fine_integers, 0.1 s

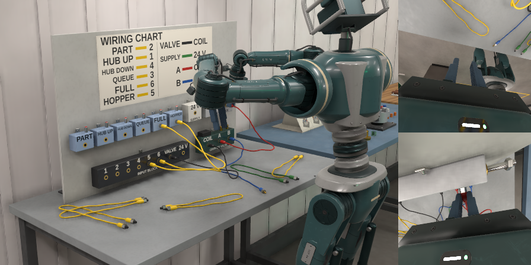R 628 -145 233, 24 0 -97, 1 -100 1, 13. L 294 309 279, -26 0 -97, 0 -100 0, 28. Base. Camera -848 1622 723, 66 -70 -26, -73 -68 -1
62821,-14503,23340,31125,202,3797,1252,29404,30938,27938,31117,33,-4127,2767,0,0,0

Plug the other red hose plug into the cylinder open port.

63793,-14561,23212,31111,177,4082,3,29624,30934,27863,31110,33,-4171,2766,-3,-1,2
